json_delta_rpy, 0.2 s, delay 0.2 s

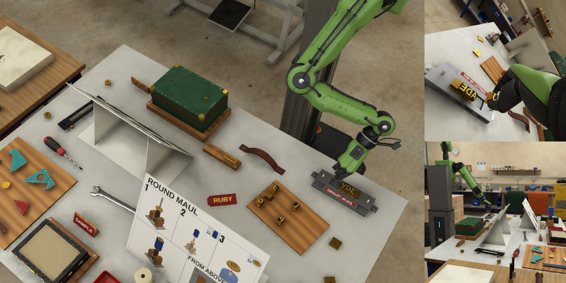R 203 -458 906, -27 -5 -96, -4 -100 6, 9, tips 16 29 124, 15 61 126, 7 45 62, -10 43 56. Base. Camera 300 -1315 2150, -34 47 -81, 82 58 -1

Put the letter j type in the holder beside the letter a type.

{"arm": {"grip": 0.00}, "base": {"forward": 0.2, "left": 0.0, "turn_left": 0.0}}
